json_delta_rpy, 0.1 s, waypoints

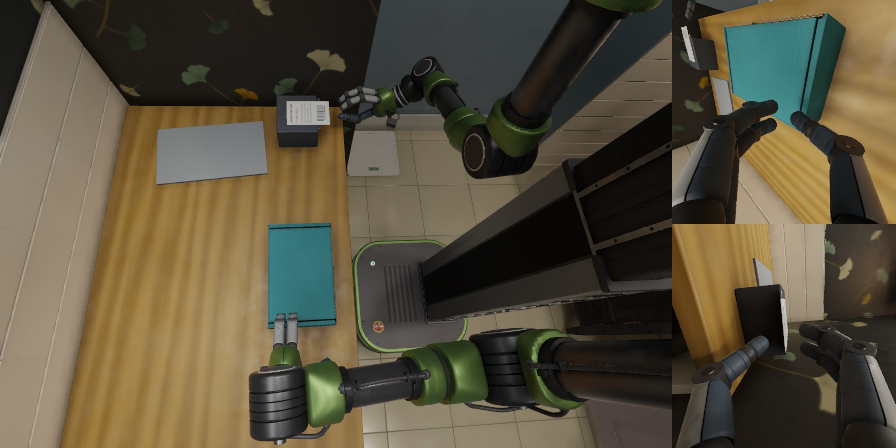R 325 -414 937, 98 18 -3, 3 1 100, 34, tips 0 -26 145, 12 24 147, -12 25 146. L 475 148 984, 1 -67 -74, -1 74 -67, 14, tips 0 16 145, 12 -15 146, -12 -15 147. Base. Camera 429 174 1675, -8 -33 -94, -100 5 7

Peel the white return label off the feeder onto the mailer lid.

{"right": {"position": {"x": 23.0, "y": 3.7, "z": -0.5}, "rotation": {"roll": -0.2, "pitch": -0.1, "yaw": 0.5}, "grip": 0.21, "thumb": {"thumb_x": 0.0, "thumb_y": 5.0, "thumb_z": -1.0}, "index": {"index_x": 0.0, "index_y": -4.0, "index_z": -1.0}, "middle": {"middle_x": 0.0, "middle_y": -4.0, "middle_z": -1.0}}, "left": {"position": {"x": -0.1, "y": 0.3, "z": -0.3}, "rotation": {"roll": 0.0, "pitch": 0.1, "yaw": 0.5}, "thumb": {"thumb_x": 0.0, "thumb_y": 0.5, "thumb_z": 0.1}, "index": {"index_x": 0.0, "index_y": -0.3, "index_z": 0.1}, "middle": {"middle_x": 0.0, "middle_y": 0.7, "middle_z": -0.5}}, "base": {"forward": 0.0, "left": -0.4, "turn_left": 0.0}}
